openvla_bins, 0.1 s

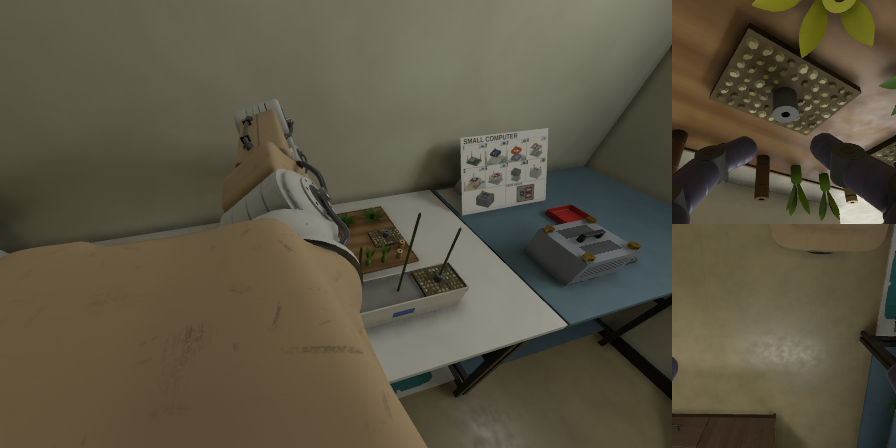R 381 355 60, 0 76 65, -23 -63 74, 126, tips 0 -74 146, 0 74 147. L -48 5 811, 39 86 33, 62 -51 59, 33, tips 0 25 146, 0 -24 146. Base. Head 77 40. Camera 616, 0 -76 -65

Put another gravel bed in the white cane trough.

128 128 128 128 128 128 255 128 128 128 128 128 128 130 131 129 128 121 123 66 128 128 128 128 128 128 128 128 128 128 128
